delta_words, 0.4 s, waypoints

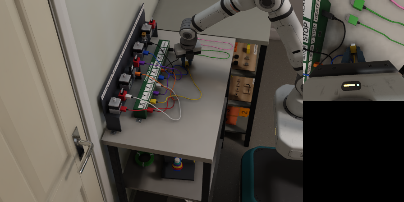R 84 1297 1428, -3 98 17, 98 0 21, 19. Base. Camera 1314, -4 73 68, 100 6 0

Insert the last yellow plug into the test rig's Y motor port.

R up 9 near 1 ccw 1 close 19
